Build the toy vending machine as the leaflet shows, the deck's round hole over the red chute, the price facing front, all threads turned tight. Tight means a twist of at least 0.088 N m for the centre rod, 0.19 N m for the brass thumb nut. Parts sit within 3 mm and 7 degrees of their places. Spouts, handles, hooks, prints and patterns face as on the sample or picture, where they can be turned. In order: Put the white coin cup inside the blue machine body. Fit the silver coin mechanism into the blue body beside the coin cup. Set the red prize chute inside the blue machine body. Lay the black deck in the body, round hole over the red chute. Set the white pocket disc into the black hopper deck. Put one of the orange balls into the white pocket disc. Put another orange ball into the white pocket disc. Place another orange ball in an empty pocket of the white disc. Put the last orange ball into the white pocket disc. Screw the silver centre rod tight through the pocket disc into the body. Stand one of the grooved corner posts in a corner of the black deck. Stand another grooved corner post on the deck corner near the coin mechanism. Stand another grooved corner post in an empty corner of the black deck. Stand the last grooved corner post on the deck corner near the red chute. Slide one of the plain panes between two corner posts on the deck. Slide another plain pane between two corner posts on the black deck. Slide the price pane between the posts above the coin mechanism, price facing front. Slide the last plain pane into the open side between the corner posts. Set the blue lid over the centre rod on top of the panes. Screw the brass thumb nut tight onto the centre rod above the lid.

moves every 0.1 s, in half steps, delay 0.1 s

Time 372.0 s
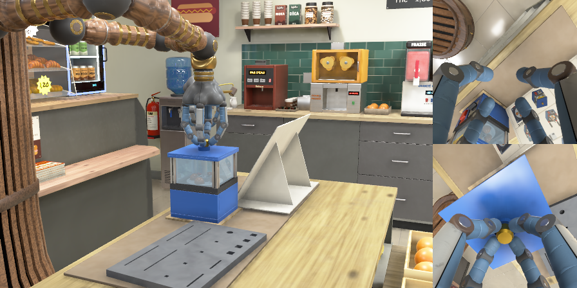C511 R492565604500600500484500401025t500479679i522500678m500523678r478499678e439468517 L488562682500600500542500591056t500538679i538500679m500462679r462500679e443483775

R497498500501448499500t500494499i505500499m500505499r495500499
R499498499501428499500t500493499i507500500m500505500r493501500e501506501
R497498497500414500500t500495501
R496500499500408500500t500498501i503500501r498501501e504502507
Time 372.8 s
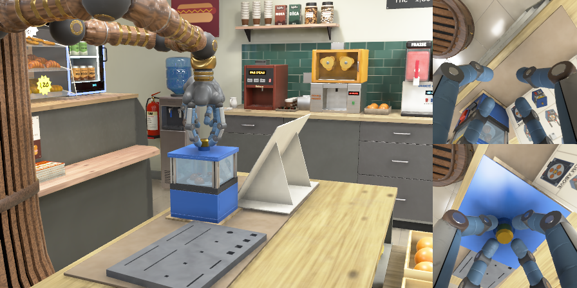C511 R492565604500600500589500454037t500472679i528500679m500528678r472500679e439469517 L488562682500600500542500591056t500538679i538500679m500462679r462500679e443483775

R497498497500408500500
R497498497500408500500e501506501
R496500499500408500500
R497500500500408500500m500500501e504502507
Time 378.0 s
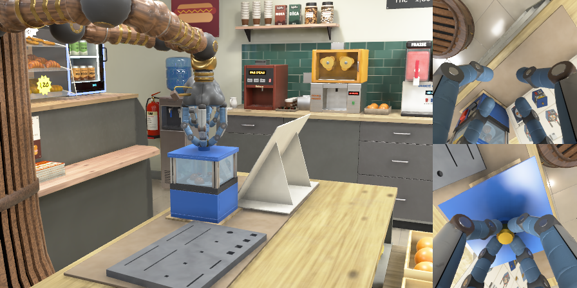C511 R492566604499600500526501597020t500481678i521499678m501521678r481501678e439473517 L488562681500600500542500591056t500538679i538500679m500462679r462500679e443483775

R497496500500592500500
R497496500500592500500e503502503 Le506500494
R497496500501594499500t501523486i465506476m495468478
R497496500500594497500e500504500
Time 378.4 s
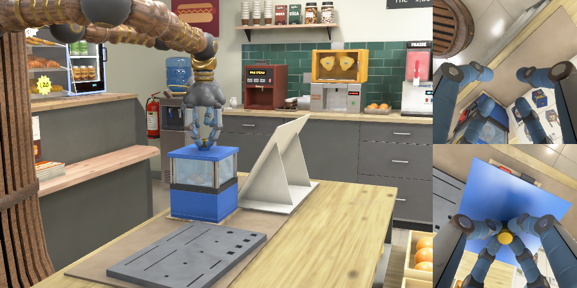C511 R492566604499600500583500556020t500481678i520499678m501521678r480501678e439473516 L488562681500600500542500591056t500538679i538500679m500462679r462500679e443482775

R497496500500592500500
R499496501500592500500e503506503
R499496499500592500500e503500503 Le503506497
R499496499501592499500t501523486i466506477r533494477
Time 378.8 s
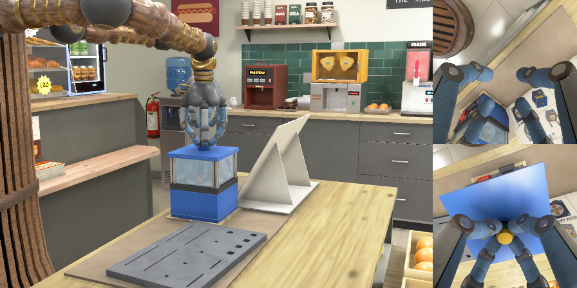C511 R492566604499600500599501488021t500480678i520500678m500521678r480500678e439473517 L488562681500600500542500591056t500538679i538500679m500462679r462500679e443482775

R499496499501588499500e501506501
R499496499500582500500
R499496499500580500500e503502503
R499496499500582497500
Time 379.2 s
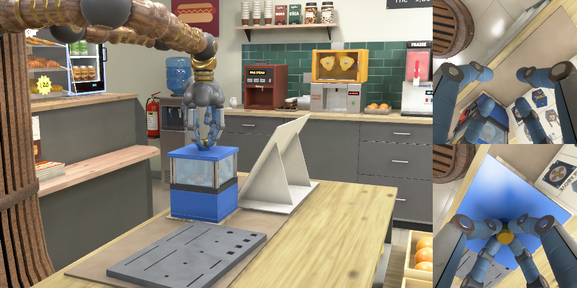C511 R492566604499600500572501430021t500480678i520500678m499521678r480499678e439474516 L488562682500600500542500591056t500538679i538500679m500462679r462500679e443482775

R499496499500582497500e501504501
R497496497500580500500
R497496497500580500500t501522486i467504477m499468478e501502501
R499496499501578499500
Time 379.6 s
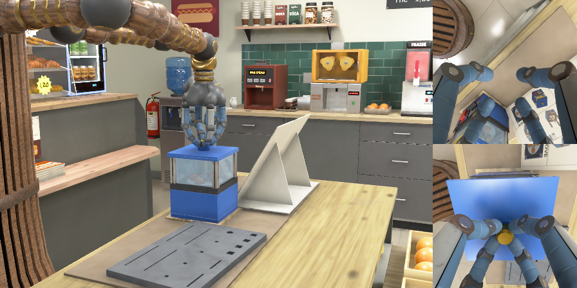C511 R492566604499600500517500401021t500480678i520502678m497521678r479498678e439474516 L488562682500600500542500591056t500538679i538500679m500462679r462500679e443482775

R496496499500564497500t501523486i468502478m500468479r534497477
R496496499499544499500e501500501
R496496499500522500500t501521487i470501480m501471481r531498479
Rt501518489i473501483m502474483r528498482
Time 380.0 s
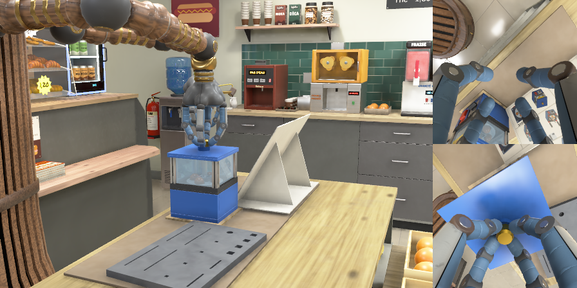C511 R492566604499600500482500402021t500480678i520502678m497521678r479498678e439475516 L488562682500600500542500591056t500538679i538500679m500462679r462500679e443483775

Rt501517491i475500485m502476485r526499484
Rt501519489i472500482m502472482r530499481
R496496499499502499500t500516491i477500486m501477486r524500485
Rt500506497i492500496m500492496r509500496
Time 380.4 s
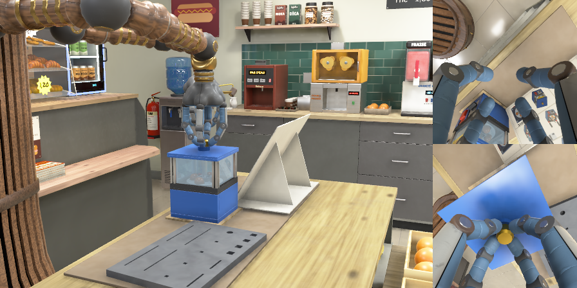C511 R492566604500600500481500402021t500480678i520502678m497521678r479498678e439475516 L488562682500600500542500591056t500538679i538500679m500462679r462500679e443483775

R496496499500504500500t500499500i500501500m500501500r499500500
R496496499500500500500t500499500i501500500m500501500
R497498497501490499500t500498499i501500499m500501499r499499499
R497498497501472499500t500498499i502500499m500502499r498499499
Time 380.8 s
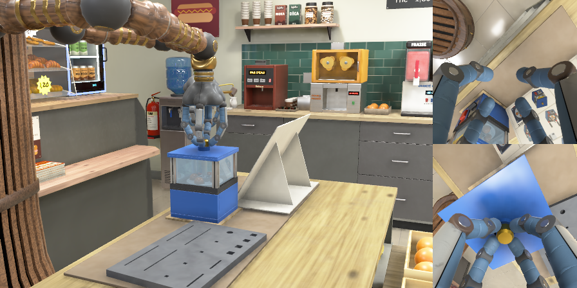C511 R492566604500600500483500401026t500478679i522502679m497524679r477498679e439475516 L488562682500600500542500591056t500538679i538500679m500462679r462500679e443483775

R497498497500450500500t500495499i505500499m500505499r495500499e504498504
R497498500500428500500t500495500i506499500m501505500r495502500
R497498500500414500500t500496501m502503501e504500504
R497500497500410500500
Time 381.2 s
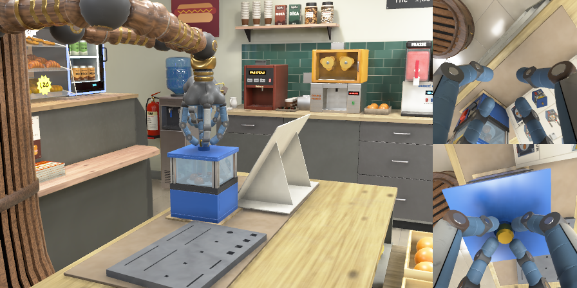C511 R492566604500600500534500406035t500473678i528501678m498528678r472499678e439474516 L488562682500600500542500591056t500538679i538500679m500462679r462500679e443483775

R497498497500408500500t500499501i501499501e504502504
R497498497500408500500m501500500r500501500
R499498499500408500500e504500504
R499500499500408500500
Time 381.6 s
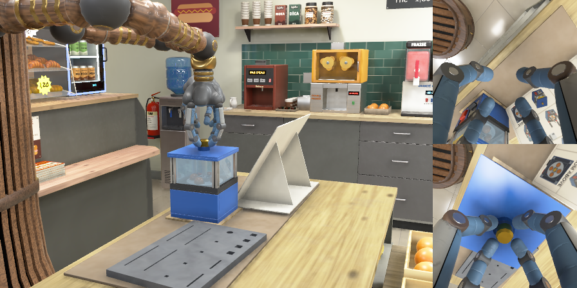C511 R492566604500600500587500451037t500472679i529500679m500528679r472500678e439474516 L488562682500600500542500591056t500538679i538500679m500462679r462500679e443482775

R497498500500406500500e503496506
R496498499500406500500
R497498497500408500500e501502501
R497500497500408500500
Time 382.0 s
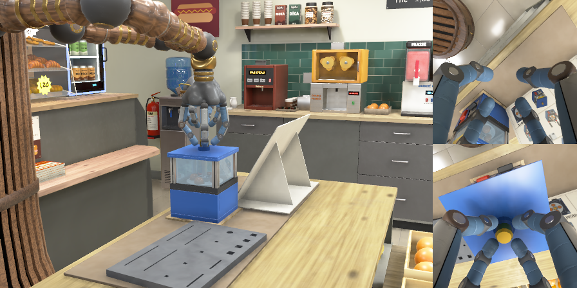C511 R492566604500600500598500521037t500472679i529500679m500528679r472500678e439473516 L488562682500600500542500591056t500538679i538500679m500462679r462500679e443482775

R497498497500408500500e503498506
R497498500500408500500
R497498500500408500500e504502507
R497500500500408500500
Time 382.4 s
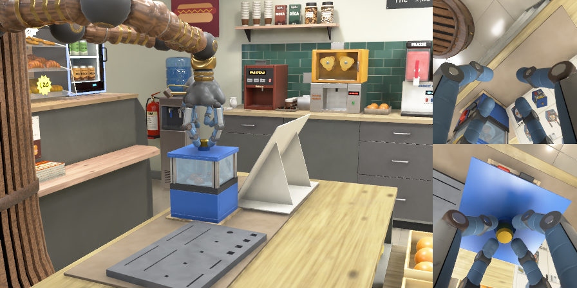C511 R492566604500600500560500580037t500472679i529500679m500528679r472500678e439473517 L488562682500600500542500591056t500538679i538500679m500462679r462500679e443483775

R499498499500408500500e504502504
R497498497500408500500
R497498497500408500500e501498504 Le504502496
R496500499500406500500
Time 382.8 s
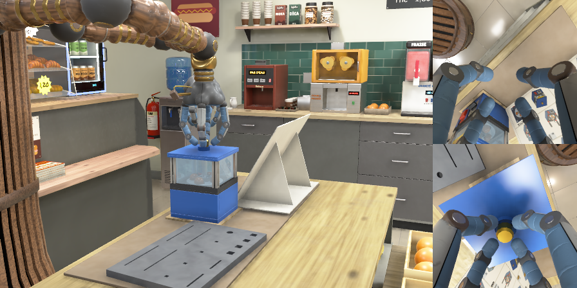C511 R492566604499600500493500600037t500472679i529500679m500528679r472500678e439473517 L488562682500600500542500591056t500538679i538500679m500462679r462500679e443482775

R497496500500406500500e501502501
R499498499500408500500e503498503 Le503506497
R497500497500408500500
R496500499500408500500e501504501
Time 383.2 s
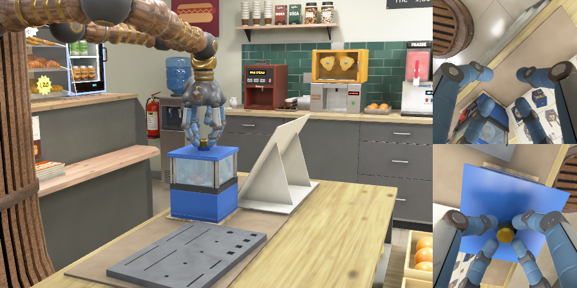C511 R492566604499600499429500570037t500472679i529500679m500528679r472500678e439473517 L488562682500600500542500591056t500538679i538500679m500462679r462500679e442483775

R499496499501408499500
R497498497501408499500e503500503 Le506500494
R496500499500408500500
R497498500500408500500e504498507
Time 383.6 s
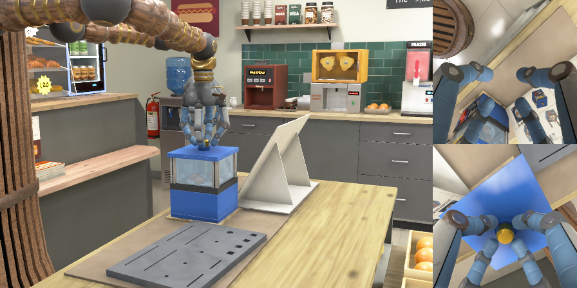C511 R492566604500600500400500506037t500472679i529500679m500528679r472500678e439472517 L488562682500600500542500591056t500538679i538500679m500462679r462500679e443482775

R499498499500408500500
R497498497500408500500e500502500
R497498497500412500500
R497498497500426500500e501506501
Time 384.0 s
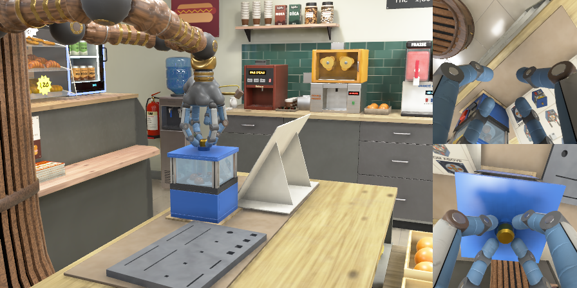C511 R492566604500600499420500440037t500472679i529500679m500528679r472500678e439472517 L488562682500600500542500591056t500538679i538500679m500462679r462500679e443483775

R496498499500446500500
R499498499501472499500
hold
hold
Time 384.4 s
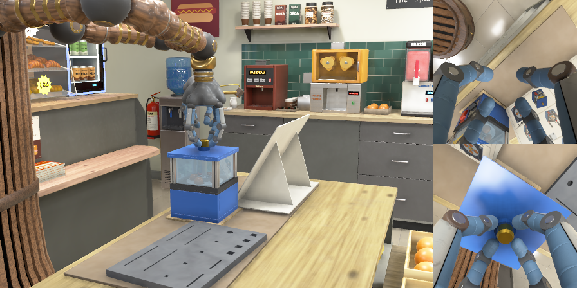C511 R492566604500600500438500422037t500472679i529500679m500528679r472500678e439472516 L488562682500600500542500591056t500538679i538500679m500462679r462500679e443482775

R496498499t500501500i499500500
R496498499500504500500t500506500i493500500m500494500r505500500
R497498497500506500500t500505500i489500500m500490500r510500500
R497500497500508500500t500505500i494500500m500495500e504496507
R496500499500508500500t500505500i494500499m500495500r505500500e504496507
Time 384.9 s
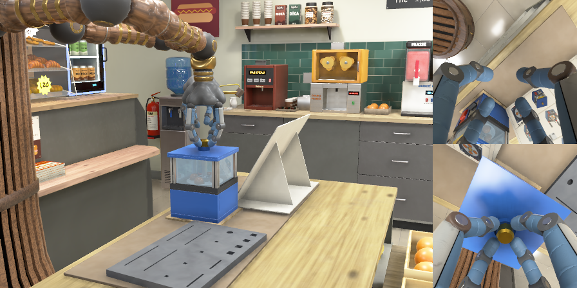C511 R492566604500600500435500424026t500477679i522500680m500523679r477500679e439471517 L488562682500600500542500591056t500538679i538500679m500462679r462500679e443482775

R497498500500508500500t500501499m500498499r501500499
R499498499500512500500t500506496i488500494m500489494r510500494
R497500497500526500500t500512493i479500488m500480488r520499488
R497498500500544500500t500513493i478500487m500478488r522499488
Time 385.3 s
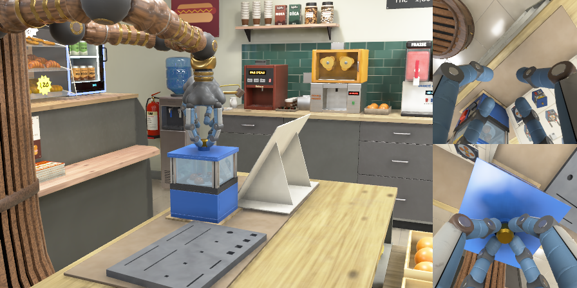C511 R492566604500600500428500430022t500479678i520499679m501521679r479501679e439472517 L488562682500600500542500591056t500538679i538500679m500462679r462500679e443483775

R497496500500562500500t500515492i475501485m499476486r524499486e501502501
R497496500500574500500t500515491i474502484m498475485r525499485
R497496500500578500500t500517490i471502481m498472482r528498482e501504501
R497496500501578499500t500519488i468502478m498469480r530498480
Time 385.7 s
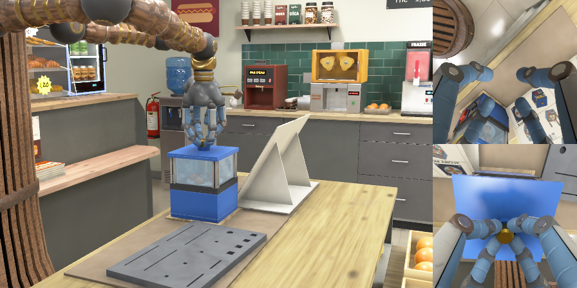C511 R492566604499600500404499473020t500480677i520499679m501520678r480501678e439472517 L488562682500600500542500591056t500538679i538500679m500462679r462500679e443482775

R497498500501578499500t500521486i465502475m498467477r533498477e501504501
R497496500500578500500t500521487i465503476 Le503510497
R499496499500578500500t500519489i468503479m497470480r530498480e504498507
R497496500500578500500t500516491i472505482m496474484r526497484
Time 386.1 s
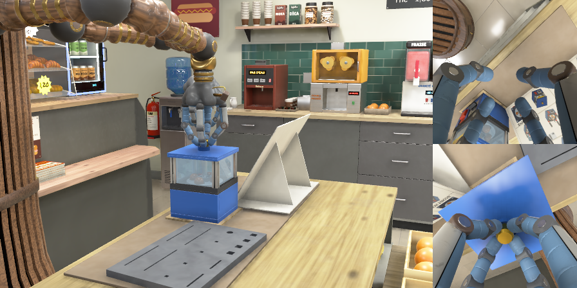C511 R492566604500600500405500532019t500480677i520497679m502519678r481502678e439472517 L488562681500600500542500591056t500538679i538500679m500462679r462500679e442483775

R497498500500580500500t500518489i468508479m494471481r528494481
R496496499501580499500t500520487i466509476m493468478r530494479e501508501
R497496497501580499500t500521487i464508475m493467477r532494478
R497498500501580499500e501504501
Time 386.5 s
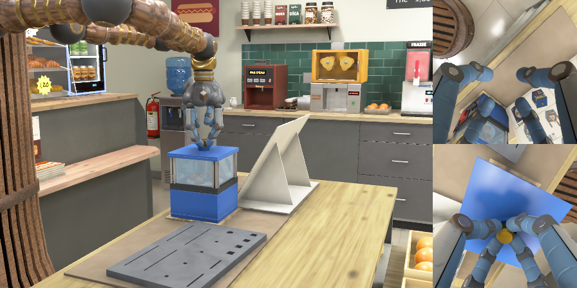C511 R492566604500600499440501580020t500480677i520497679m503519678r481502678e439473517 L488562682500600500542500591056t500538679i538500679m500462679r462500679e442482775

R497496500500578500500i465508475r532494478
R497496500500576500500e503500506
R497496500501564499500
R497496500501550499500i465509475m492467477r532493478
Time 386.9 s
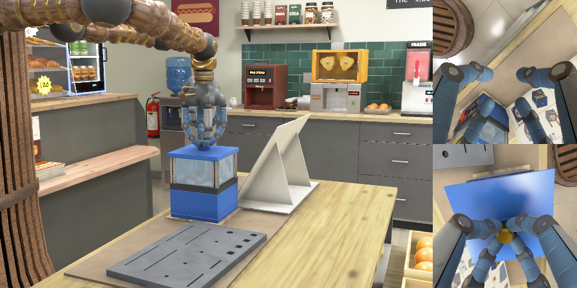C511 R492566604500600499493501600019t500480677i520497678m503519678r481502678e439472517 L488562681500600500542500591056t500538679i538500679m500462679r462500679e443483775

R497496500500544500500
R497496500500544500500e501502501
R497496500501544499500i465510475m492467477r532492478
R497496500501542499500
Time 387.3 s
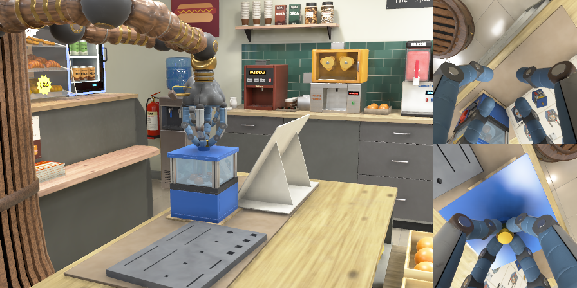C511 R492566604499600500527500596019t500480677i520497678m503519678r481502678e439473516 L488562681500600500542500591056t500538679i538500679m500462679r462500679e442482775

R497496500500532500500e503500506 Le504506496
R497496500500520500500i465511475m491467477r532491478
R497496500500516500500
R497496500500516500500
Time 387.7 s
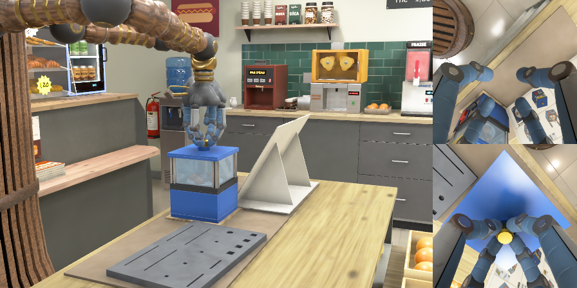C511 R492566604499600500546500589019t500480677i519498678m502519678r481501678e439473516 L488562682500600500542500591056t500538679i538500679m500462679r462500679e442483775

R497496500499516499500t501521487i465512475m491467477r532491478
R497496500500518497500
R497496500501528499500
R497496500500538500500e501504501
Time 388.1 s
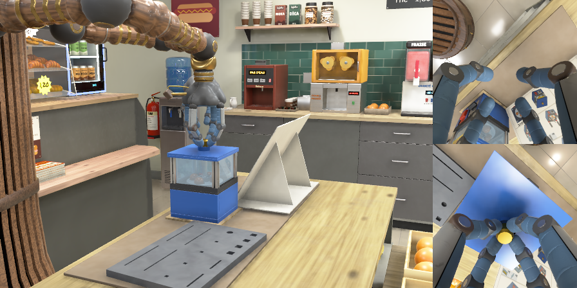C511 R492566604500600500557500582019t500480677i519498678m502519678r481501678e439473516 L488562682500600500542500591056t500538679i538500679m500462679r462500679e442483775

R497496500500542500500t501521487i465512475m491467477r532490478
R497496500500544500500e503498506
R497496500500546500500
R497496500500542500500
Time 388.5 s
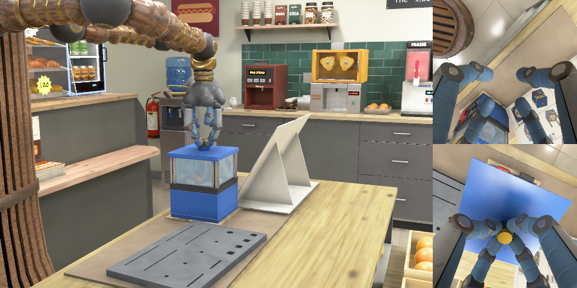C511 R492566604500600500579501561019t500480677i519498678m502519678r481501678e439473517 L488562681500600500542500591056t500538679i538500679m500462679r462500679e442483775

R499496499500532500500t501521487i465513475m490467477r532489477
R499496499500522500500
R496498499500500500500
hold
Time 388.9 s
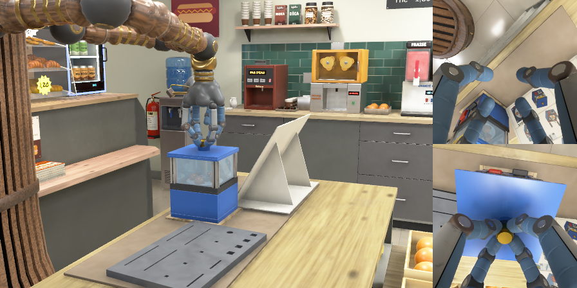C511 R492566604499600500589501546019t500480677i519498678m501519678r480501678e439474516 L488562682500600500542500591056t500538679i538500679m500462679r462500679e442483775

hold
hold
hold
R499498499500506500500
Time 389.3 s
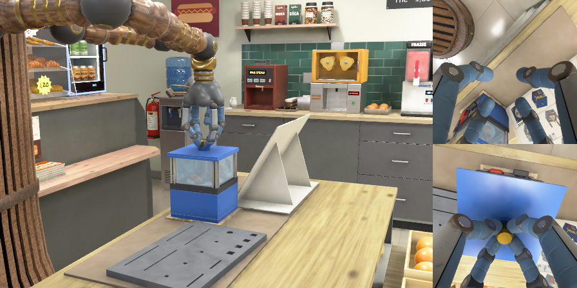C511 R492566604499600500587501549019t500480677i519499678m500519678r480500678e439474516 L488562682500600500542500591056t500538679i538500679m500462679r462500679e442483775

R499498499500526500500
R497498497500546500500e501504501
R497496497500550500500t501520488i466513475r533489477
R499496499500546500500
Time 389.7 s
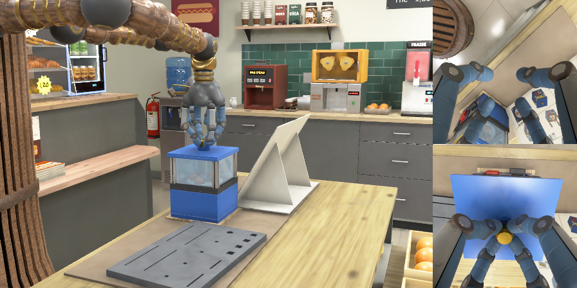C511 R492566604499600500596501530019t500480677i519499678m500520678r480500678e439474516 L488562682500600500542500591056t500538679i538500679m500462679r462500679e443483775

R499496499500544500500e503502503
R497496497500544500500
R499496499499546499500
R499496499499546499500e503500503
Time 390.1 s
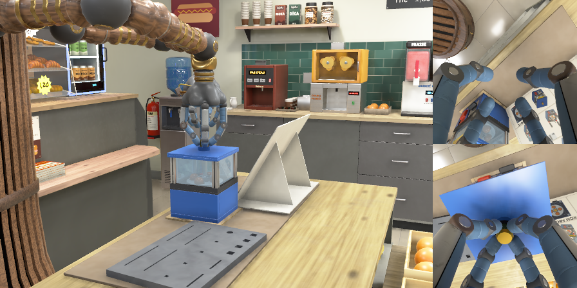C511 R492566604499600500600501498020t500480677i519499678m500519678r480500678e439474517 L488562682500600500542500591056t500538679i538500679m500462679r462500679e442483775

R499494499501544499500
R499494499501542499500t501520487i466516475m489467477r532487477
R497498497500492500500
Rt501520487i466519475m485467476r532483476
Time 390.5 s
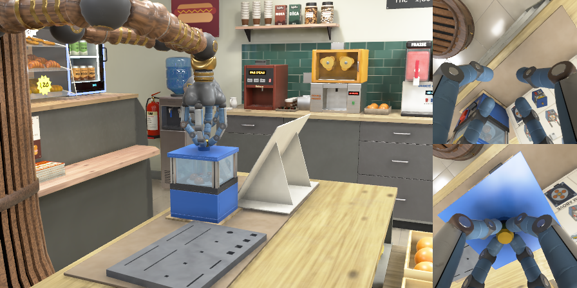C511 R492566604499600500596501474020t500480678i519496678m504519678r481503678e439475516 L488562681500600500542500591056t500538679i538500679m500462679r462500679e442483775

hold
hold
hold
R497498497500516500500t501522487i465518474m487465475r534484475e506494506
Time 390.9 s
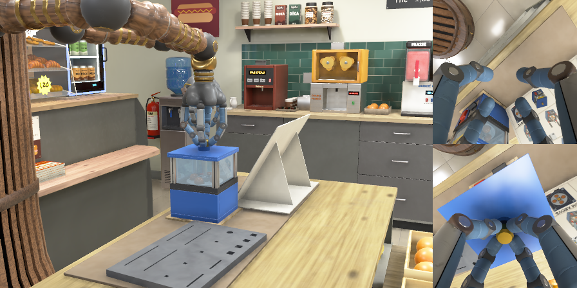C511 R492566604499600500599501484020t500480677i519498678m502519678r480501678e439475516 L488562682500600500542500591056t500538679i538500679m500462679r462500679e442483775

R497498497500528500500t501522486i465518473m487465474
R499498499499534499500t501522486r535483474
R499498499499534499500t501522486i465520473
R499498499500526500500t501522486m484465474r534480474
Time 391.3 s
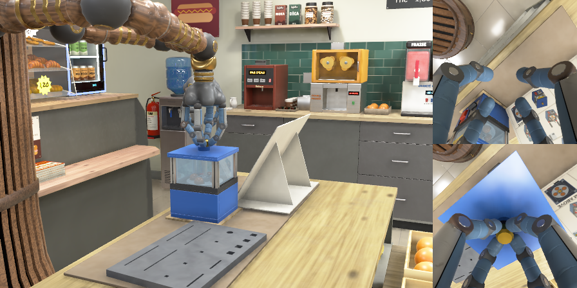C511 R492566604500600499594500465020t500480677i519496678m504519678r480504678e439474517 L488562682500600500542500591056t500538679i538500679m500462679r462500679e442483775

R497498497500494500500t501522486i466521474m483465474
Rt501522487
Rt501522487i467521475m483466475r535479474
Rt501522486i467521475
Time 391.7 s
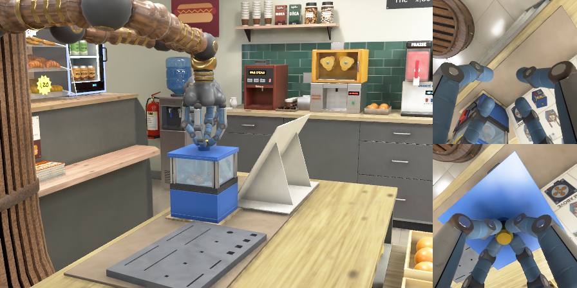C511 R492566604499600499595500470020t500480678i518496678m503519678r479503678e439475517 L488562682500600500542500591056t500538679i538500679m500462679r462500679e443483775

Rt501522486
Rt501515492i477515485m490475484r526486484
Rt500504498i494504497m497494497r506496497
Rt500499500i501500500m500501500r499500500
Rt500499500m499501500
Rt500498500i501501500m499502500r498499500
Rt500498500i502502500m498502500r497499500
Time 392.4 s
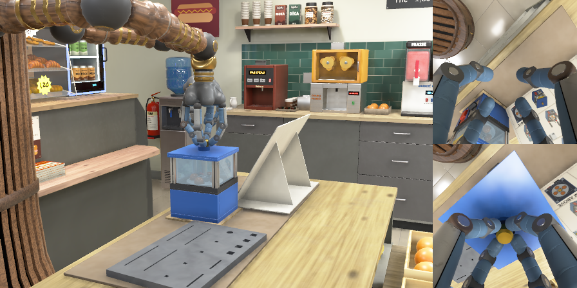C511 R492566604499600499595500468024t500478678i521494679m505521678r478505679e439475517 L488562682500600500542500591056t500538679i538500679m500462679r462500679e443483775

Rt500493500i509503500m497508500r492498500
Rt500487500i517505499m496515500r487497500
Rt500488500i518505499m497515500r487497500
Ri511503501m498510501
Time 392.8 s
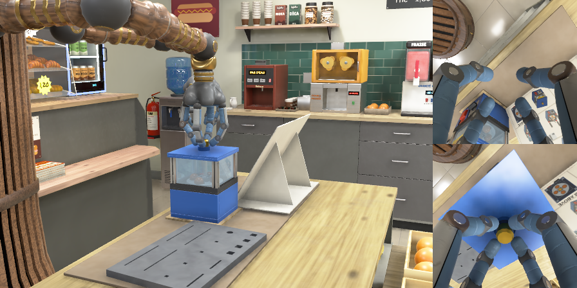C511 R492566604499600499595500468043t500468678i531498678m501531678r469502678e439475516 L488562682500600500542500591056t500538679i538500679m500462679r462500679e443483775

Ri504501501
Rt500499501i499500501
R497496500r500499500
R497486500i499500500
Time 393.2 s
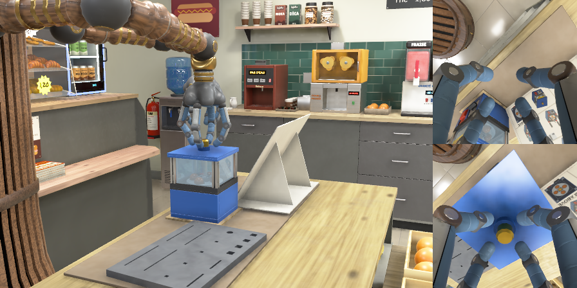C511 R492566604499600499595500468055t500463679i538500679m500538679r463501678e439475517 L488562682500600500542500591056t500538679i538500679m500462679r462500679e443483775

R494474494500498500500
R489464486500494500500e493478490
R481460471500490500500e483472477
R468462453501484499500e468478456
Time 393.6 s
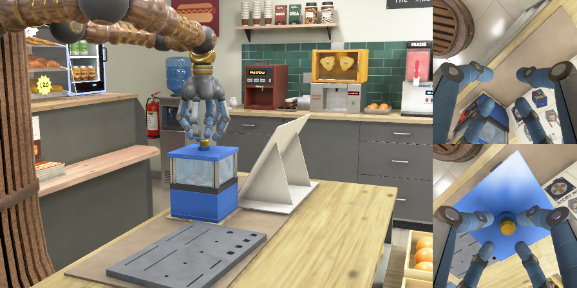C511 R490559601500600499596500472055t500463679i537500679m500538679r463500678e437469513 L488562682500600500542500591056t500538679i538500679m500462679r462500679e443483775

R456468434503478500500e454484441
R446474419501472501500e442486431
R440482413500470500500e433488428
R445482417500472500500
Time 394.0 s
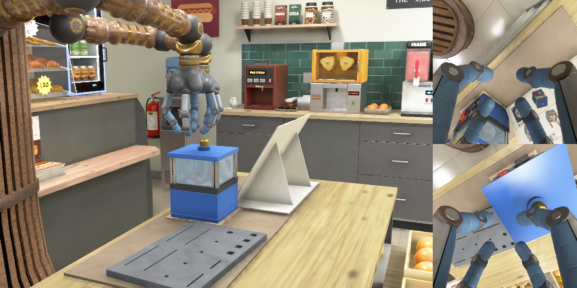C511 R479553584501600500600499492055t500463679i537500679m500538679r463500678e423465497 L488562681500600500542500591056t500538679i538500679m500462679r462500679e442483775

R452484427500474503500
R460486441500478503500
R470486457499484501500
R479486473499490501500e476488484
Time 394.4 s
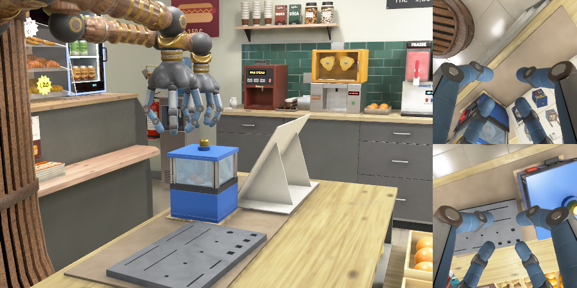C511 R470550571500600500600500509055t500463679i537500679m500538679r463500678e410464487 L488562681500600500542500591056t500538679i538500679m500462679r462500679e442482775

R489488486
R494492494500498500500
hold
hold
